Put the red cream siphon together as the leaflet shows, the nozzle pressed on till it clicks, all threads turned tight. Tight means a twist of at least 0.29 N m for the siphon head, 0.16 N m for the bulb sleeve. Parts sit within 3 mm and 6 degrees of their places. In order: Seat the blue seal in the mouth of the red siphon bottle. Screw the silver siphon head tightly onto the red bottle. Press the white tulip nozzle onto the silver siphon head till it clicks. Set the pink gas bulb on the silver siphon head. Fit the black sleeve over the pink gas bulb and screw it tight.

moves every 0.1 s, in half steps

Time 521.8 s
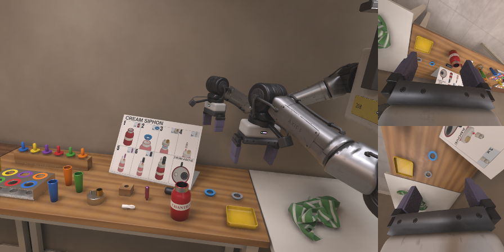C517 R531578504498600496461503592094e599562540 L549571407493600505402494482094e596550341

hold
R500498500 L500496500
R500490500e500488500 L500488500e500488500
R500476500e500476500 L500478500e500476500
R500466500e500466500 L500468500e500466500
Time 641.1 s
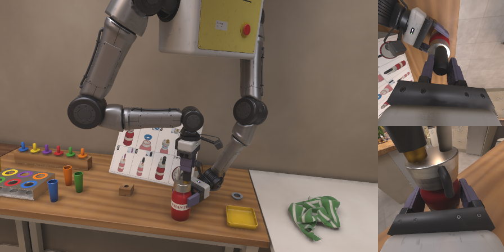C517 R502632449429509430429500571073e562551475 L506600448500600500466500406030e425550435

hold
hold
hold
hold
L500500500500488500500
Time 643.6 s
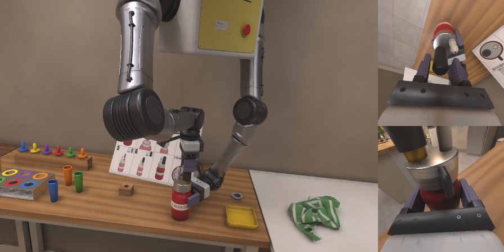C517 R502632449429509430429500571073e562551475 L506600447501600500477500597042e474535375

L500500500500478500500
hold
L500500500
hold
hold
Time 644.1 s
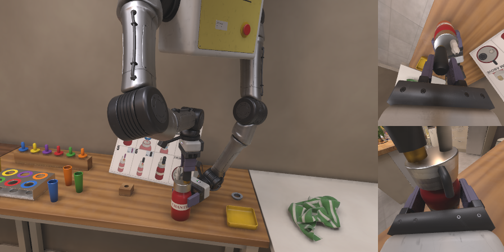C517 R502632449429509430429500571073e562551475 L506600447501600500472500596030e476534374

L500500500500512500500e484506505
L500500500500534500500
L499500502500562500500
L500500500502588501500e437526528
L500500500502602501500
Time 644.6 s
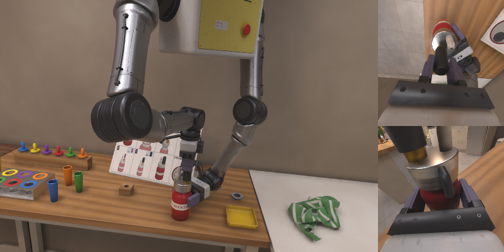C517 R502632449429509430429500571073e561551476 L506600447500600500524500597030e467538378

L499500502500606500500e429528542
L499500502500608500500
L499500502500608500500
L500500500502606501500e440522550
L500500500502606501500
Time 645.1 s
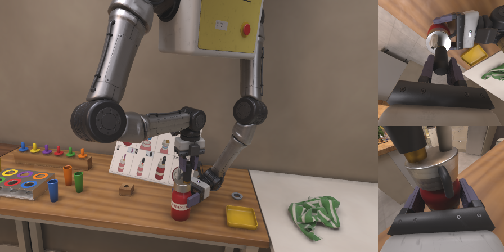C517 R502632449429509430429500571073e562551475 L506601447500600500595500532030e449544390

L499500502500606500500
L500500500500608500500e450514560
L500500500500608500500
L499500502500608500500
L500500500500606500500e458512569
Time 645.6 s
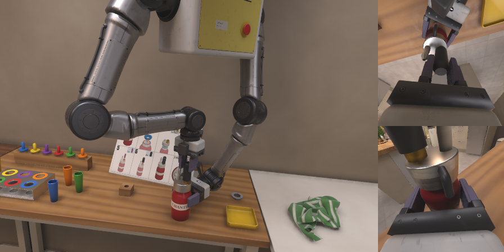C517 R502632449429509430429500571073e561551476 L506601447500600500578500438030e436548405

L500500500500606500500
L500500500500608500500
L500500500500606500500e469504582
L500500500500594500500
L499500502500576500500
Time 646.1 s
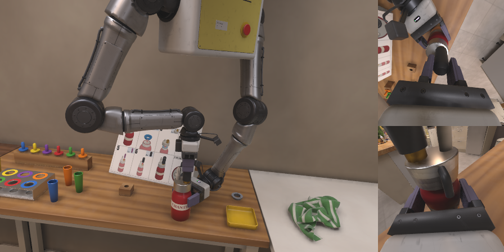C517 R502632449429509430430500571073e562551475 L506601447500600500497500400030e427550426

L500500500500554500500
L500500500500540500500
L502500501500526500500
L500500500500514500500
hold
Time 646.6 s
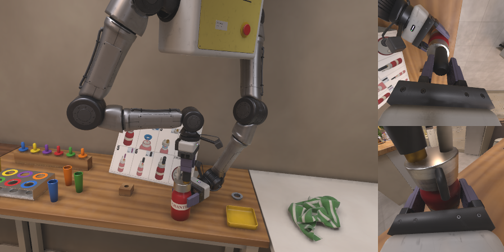C517 R501632449428509431431500572072e562551475 L506601447500600500474500404030e426550432

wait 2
R501500498500496500522 L502500501500500500500
L502500501500494500512
hold
R500500500 L499500502
hold
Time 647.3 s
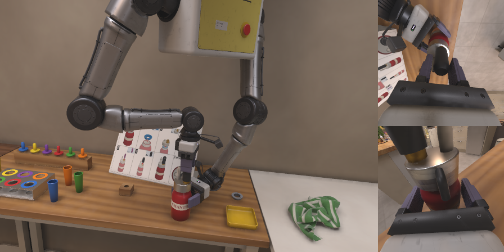C517 R501632448429509430430500571086e562551475 L506601448500600500476500403041e426550432

hold
hold
R503500502 L500498500
R513498512 L500486500
R526496525 L498472499501500498500
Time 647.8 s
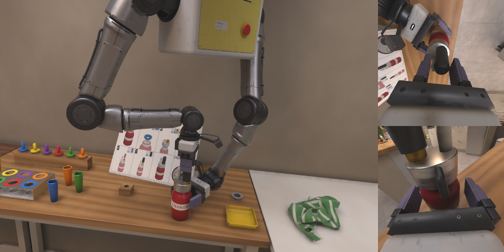C517 R502632450429509430430500571094e563551475 L506600448500600500476500403042e426550432

R543492542 L490464500498500489500
R554484555 L476464502497500478500
R554474555 L464472505496500465500
R546466545 L455482504495500456500e399430482
R533470532 L452486504495500454500
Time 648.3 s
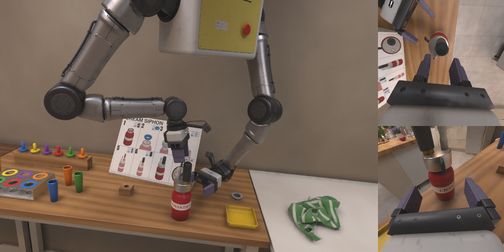C517 R515626462429509430430500571094e577548474 L499592448524597498476503403042e409539428

R520480523 L455488504496500455500
R512490511 L460488503497500460500
L466490502497500468500
L478492503498498476500
L485496504499498484500
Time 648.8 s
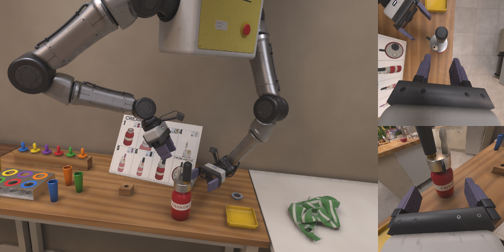C517 R518623465429509430430500571094e580547474 L489589449554584495479508403042e392522424

L493498500
hold
hold
hold
hold
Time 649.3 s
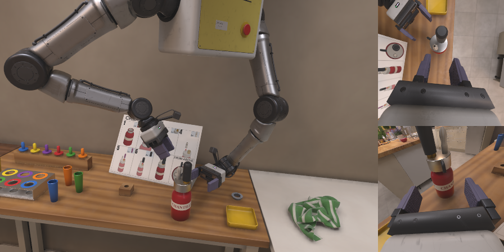C517 R518623465429509430430500571094e580547474 L488589449557582495479509403042e391520424

hold
hold
hold
hold
hold
